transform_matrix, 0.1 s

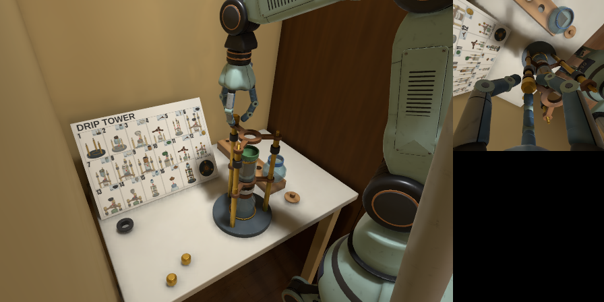R 387 -16 318, 0 0 -100, -97 24 0, 31, tips 0 -23 146, 20 12 147, -20 12 147. Base. Camera 15 539 659, 48 -67 -56, -80 -60 4
matrix: -0.242 -0.970 -0.003 0.387 -0.970 0.242 -0.001 -0.016 0.002 0.002 -1.000 0.318; gripper: 0.031; thumb: 0.000 -0.023 0.146; index: 0.020 0.012 0.147; middle: -0.020 0.012 0.147
base: 0.000 0.000 0.000

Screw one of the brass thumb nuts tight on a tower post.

matrix: -0.259 -0.966 -0.003 0.387 -0.966 0.259 -0.001 -0.016 0.002 0.002 -1.000 0.318; gripper: 0.024; thumb: 0.000 -0.019 0.147; index: 0.015 0.009 0.147; middle: -0.015 0.009 0.147
